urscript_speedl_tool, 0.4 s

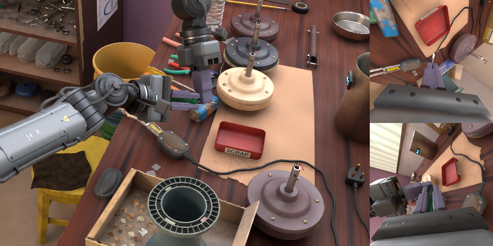R 74 639 792, 84 34 43, 1 77 -64, 13. L 104 644 814, 22 83 -51, 54 -54 -64, 2. Camera 782, 6 66 75, 100 -9 0

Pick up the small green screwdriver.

speedl(in_tool([0.000, 0.000, 0.000, 0.00, 0.00, 0.00]), a=5) # right
rq_move(254) # right
speedl(in_tool([0.000, 0.000, 0.001, 0.00, 0.00, 0.00]), a=5) # left
rq_move(174) # left
